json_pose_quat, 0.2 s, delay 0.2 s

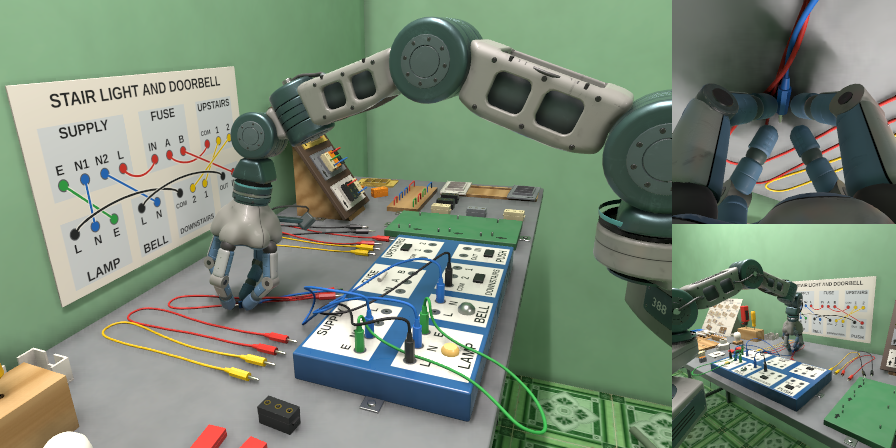R 692 -300 24, 24 5 -97, 56 81 17, 24, tips 0 -21 157, 22 0 158, 0 22 157, -22 0 158. Base. Camera 651 449 396, -16 -93 -33, -98 18 -5
{"arm": {"position": [0.692, -0.300, 0.024], "rotation": [0.106, 0.301, 0.946, 0.058], "gripper": 0.024, "thumb": [0.000, -0.021, 0.157], "index": [0.022, 0.000, 0.158], "middle": [0.000, 0.022, 0.157], "ring": [-0.022, 0.000, 0.158]}, "base": [0.000, 0.000, 0.000]}

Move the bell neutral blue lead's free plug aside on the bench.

{"arm": {"position": [0.686, -0.300, 0.024], "rotation": [0.105, 0.302, 0.946, 0.058], "gripper": 0.025, "thumb": [0.000, -0.022, 0.158], "ring": [-0.022, 0.000, 0.157]}}
